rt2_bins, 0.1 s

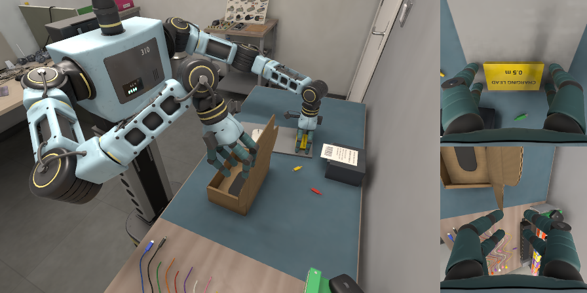R 542 -114 1071, 38 4 -93, 92 10 38, 30, tips 19 -23 131, 19 23 131, -19 24 131, -19 -23 131. L 578 342 824, 0 0 -100, -28 96 0, 108, tips 19 62 131, 19 -62 131, -19 -62 131, -19 63 131. Base. Camera 727 -430 1467, -44 60 -67, 83 55 -6

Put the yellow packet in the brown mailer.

0 128 128 128 128 128 128 186 128 128 128 128 128 128 128 128 128 128 128 128 128 128 128 128 128 128 23 128 124 128 128 132 128 128 132 128 128 125 128 128 128 128
